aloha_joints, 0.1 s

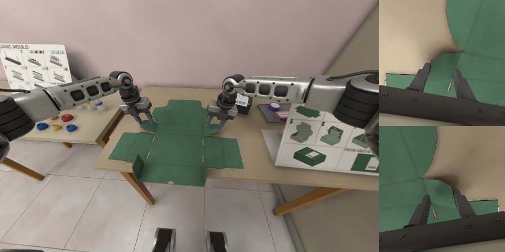R joints 88 23 -105 72 -79 66 -132, 530 -87 39, 1 19 -98, -3 -98 -19, 47. L joints 78 41 -86 72 -88 77 -151, 537 229 41, 0 -19 -98, -2 -98 19, 47. Torso joints 379. Base. Head 3 46. Camera 120 4 454, 70 4 -72, 5 -100 0
[1.356, 0.707, -1.508, 1.253, -1.533, 1.349, -2.642, 0.43, 1.544, 0.407, -1.839, 1.261, -1.376, 1.153, -2.303, 0.43, 0.379, 0.000, 0.000, 0.000, 0.051, 0.799]

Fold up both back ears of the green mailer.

[1.394, 0.660, -1.497, 1.291, -1.522, 1.380, -2.561, 0.42, 1.574, 0.331, -1.808, 1.234, -1.351, 1.184, -2.261, 0.41, 0.379, 0.000, 0.000, 0.000, 0.052, 0.798]
